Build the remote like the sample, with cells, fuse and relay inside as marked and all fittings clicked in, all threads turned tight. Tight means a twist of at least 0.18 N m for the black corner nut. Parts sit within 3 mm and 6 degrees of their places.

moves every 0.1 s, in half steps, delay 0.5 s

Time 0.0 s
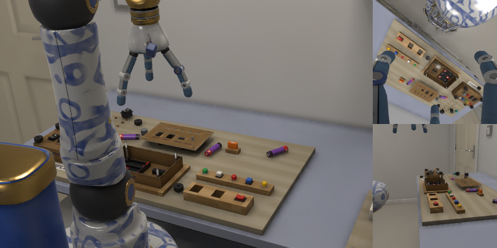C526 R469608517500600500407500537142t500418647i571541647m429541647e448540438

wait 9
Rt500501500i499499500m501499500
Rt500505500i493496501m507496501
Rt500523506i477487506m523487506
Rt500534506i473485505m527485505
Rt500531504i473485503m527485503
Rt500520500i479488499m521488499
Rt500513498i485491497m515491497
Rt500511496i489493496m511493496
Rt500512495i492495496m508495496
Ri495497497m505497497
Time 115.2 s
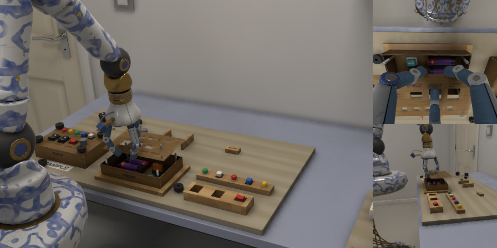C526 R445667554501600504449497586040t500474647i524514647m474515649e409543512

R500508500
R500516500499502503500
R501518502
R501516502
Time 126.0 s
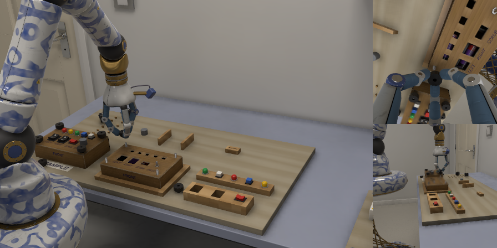C526 R441665580500600500438500422020t500483646i515509646m484509646e423550519

R503516501
R500510500
hold
hold
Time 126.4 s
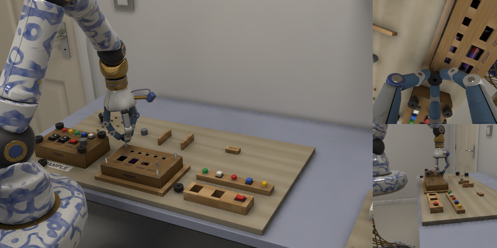C526 R441668580502600501438502422020t500483646i515510646m484509646e424551521

hold
R502500499500546500500i490494495m512494495
R502500499501592502500
R502498499504610503500
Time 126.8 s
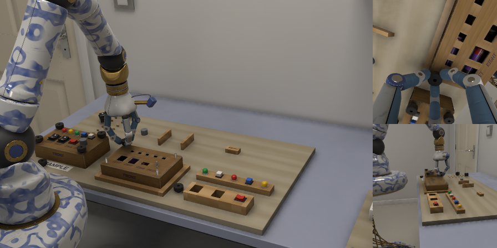C526 R441672580502600501437503422020t500483646i515510646m484509646e425552523

R502498499503612501500
R502500499501610502500
R502500499501610502500e474498516
R502498499501612502500
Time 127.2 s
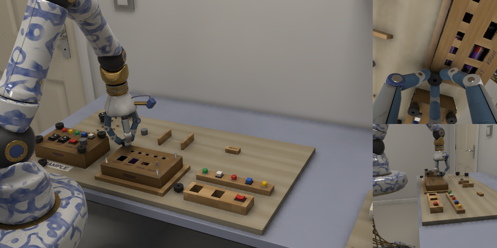C526 R441672580503600501427503432020t500483646i515510646m484510646e424552524

R501500502501612502500
R501500502501610502500t499506498i488495495m511491494
R501500502501610502500
R503500501501610502500
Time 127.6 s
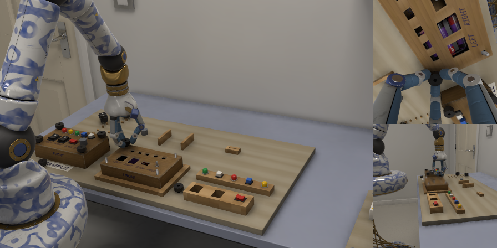C526 R441672580502600501400502508019t500484645i515509646m484511647e420551526

R503500501500612500500
R503500501500612500500
R503500501500610500500
R503500501501610502500
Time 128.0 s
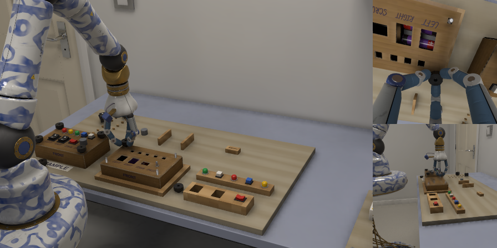C526 R441672580501600500440500580020t500484646i516509646m485511646e415551529

R503500501500612500500i487497494
R504500500500612500500
R504500498500612500500
R502500499500610500500
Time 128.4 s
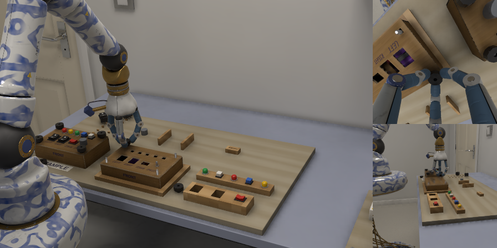C526 R441672580500600500520500598020t500483646i517509647m485510646e411551532

R502500499500610500500
R502500499500612500500
R502500499499612498500e470508520
R502500499499610498500
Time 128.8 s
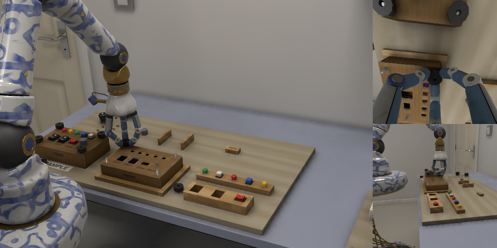C526 R441672580500600500580500559020t500482646i516508646m485509646e407551534

R502500499500610500500
R502500499500610500500
R502500499499610498500
R501500497499612498500
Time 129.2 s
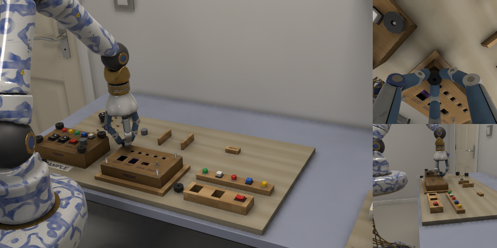C526 R441672580499600500595501469020t500482647i516508646m485509646e402552537

R500500500500604500500
R500500500500564500500
hold
hold
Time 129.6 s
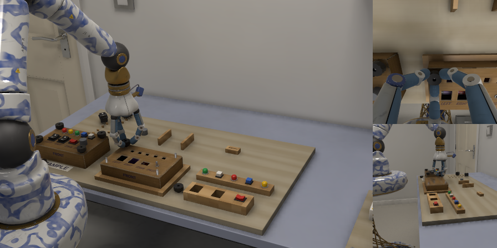C526 R441672580499600500540500409020t500482647i515509646m484509646e396554541

hold
R500500500500506500500t500504498i495498498m506497497
R500500500500512500500t500499500i500499500m501500500
Ri501500500m499500500
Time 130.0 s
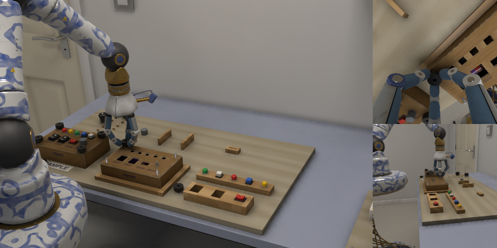C526 R441672580500600500472500404019t500482646i515509646m484509647e391556544

R502498499498494501500t500498500i501501500m498500500
R502492499500454500500t500498500i501502500m498500500
R500490500500412500500t500497500i502502500m498501500
R499490498500392500500t500495500i504503500m496503499
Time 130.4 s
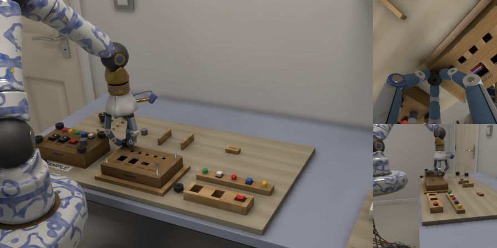C526 R441672580500600500469500405020t500483646i515509646m483509647e391556545

R500494500500388500500i504502500m497503500
R500498500500388500500t500497500m498502500
R500498500500388500500
R500500500500388500500i501500500
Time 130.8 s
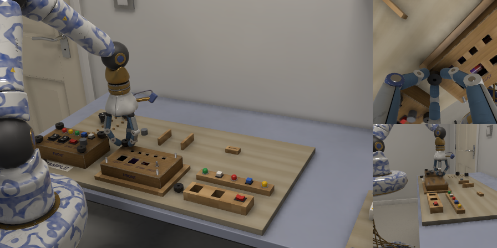C526 R441671580500600500480500402024t500480646i517510646m481510647e392556544

R500500500500390500500i501500500
R500500500500390500500
R500500500500388500500
R500498500500388500500
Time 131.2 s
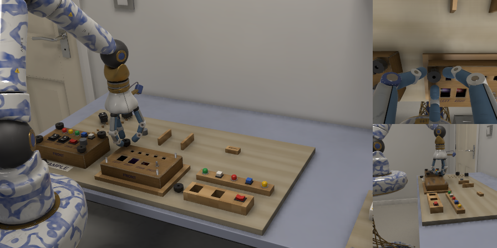C526 R441670580500600500560500420033t500475647i521513647m478513647e397553539

R500498500500390500500
R501500497498390501500
R502500499498388501500
R500500500500388500500
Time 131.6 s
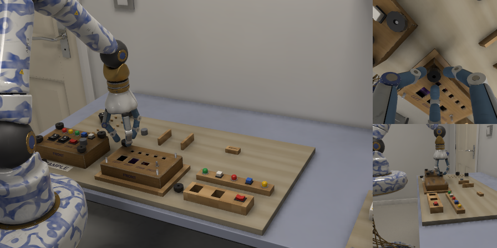C526 R441670580500600500600500492034t500475647i522513647m478513647e403551536

R500500500500390500500
R500500500500388500500
R500500500500388500500
R500498500500388500500
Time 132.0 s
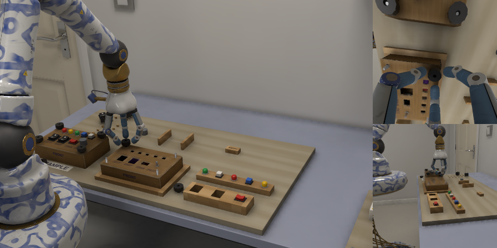C526 R441670580500600500573500569034t500475647i522513647m478513647e407550533

R500498500500388500500e512500493
R500500500498390501500
R500500500498390501500
R500500500500388500500
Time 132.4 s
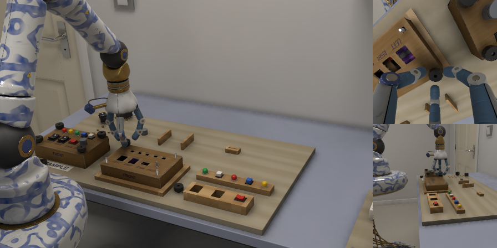C526 R441670580500600500507500600034t500475647i522513647m478513647e412550530

R499500498500388500500
R499504498500390500500
R500506500500390500500
R500506500500388500500
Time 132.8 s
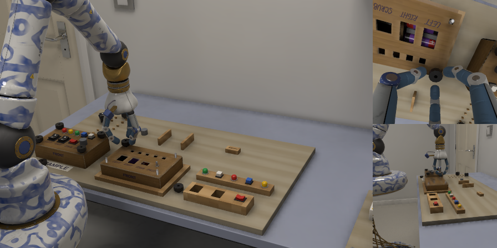C526 R441670580500600500422500563034t500475647i522513647m478513647e415550528

R500506500500396500500
R500504500500436500500
R500500500500478500500
hold
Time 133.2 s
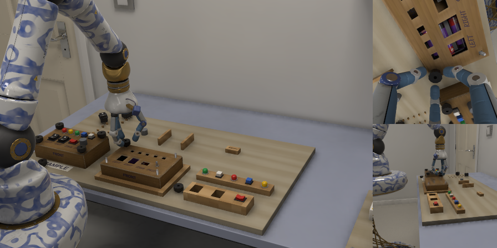C526 R441670580500600500400500494034t500475647i522513647m478513647e420551526

hold
Rt500503500i498499500m503498500
R500500500t500505500i496497500m505497500
Rt500505500
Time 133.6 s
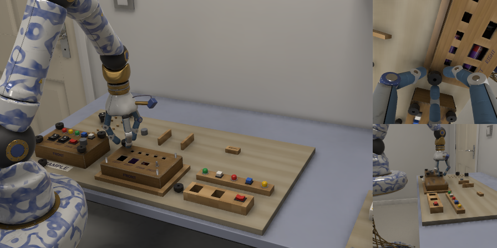C526 R441672580500600500435500424034t500475647i522513647m478513647e424552524

Rt500505500i496497500m505497500
Rt500505500i495498500m501500500
Rt500505500i495498500m500500499
Rt500499500i495498500
Rt500504498i495497497m508495497
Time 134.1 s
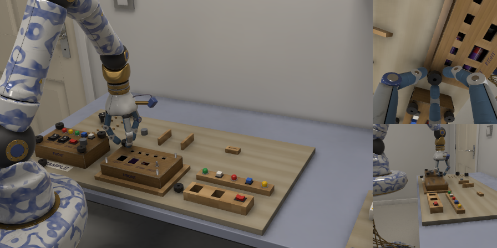C526 R441672580500600500436500423030t500477647i520512647m480511647e424552524

Rt500510495i489493493m515491493
Rt500513494i487492492m517490492
R500500500500508500500
R500500500500546500500i486492492
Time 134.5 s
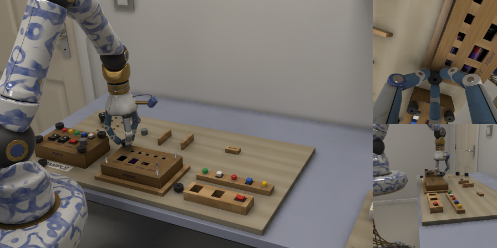C526 R441672580500600500436500423023t500482647i515509647m481511647e424552524

R500500500500588500500
R500500500500608500500t500513494i484491491m517489491
R502500499500610500500t500515493i482490490m518488490
R500500500500610500500t500516492i480489488m520487488
R500500500500612500500
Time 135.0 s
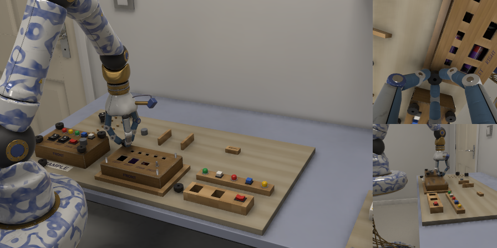C526 R441672580500600500431500428020t500483646i515508646m483510646e424552524

R500500500500612500500
R501500502500610500500
R501500502500610500500
R503500501500610500500
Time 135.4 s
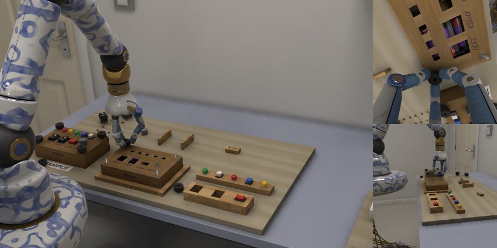C526 R441672580500600500400500499019t500483646i515508646m484510646e420551527

R503500501500610500500i479490487m518487489
R503500501500610500500
R500500500500612500500
R500500500500612500500e473502517
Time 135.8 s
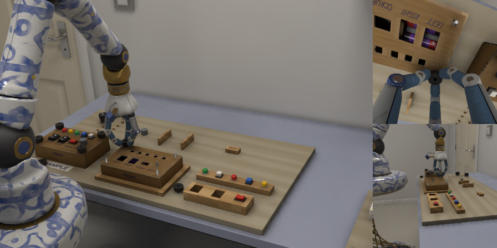C526 R441672580500600500433500574019t500483646i516508646m485510646e416551529

R503500501500610500500i478491487
R503500501499610498500
R503500501500610500500
R503500501500610500500
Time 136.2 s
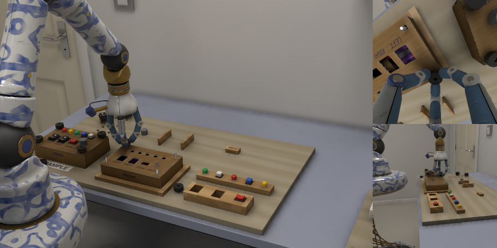C526 R441672580499600500500500600019t500483646i516507646m485510646e412551531

R502500499500612500500
R502500499500612500500
R502500499500610500500
R502500499499610498500
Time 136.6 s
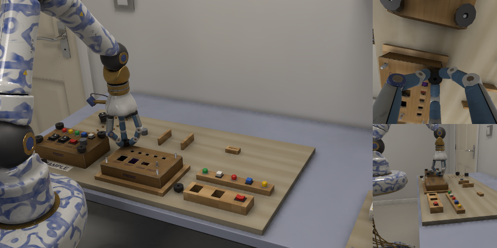C526 R441672580500600500581500559019t500483646i516507646m485509646e406551535

R502500499499612498500
R502500499500612500500
R502500499500610500500
R502500499500610500500
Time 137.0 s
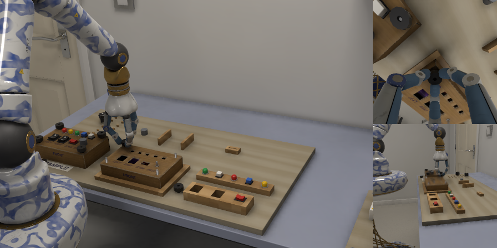C526 R441672580499600500598501479019t500483646i516507646m484509646e402552538

R502500499500610500500
R502500499500602500500
R502500499498564501500
hold
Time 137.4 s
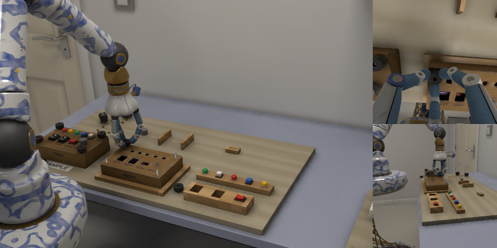C526 R441672580500600500549500413019t500483646i515508646m484509646e396554541

R502500499500504500500
hold
hold
R500500500499504498500t500512494i484493492m514491493
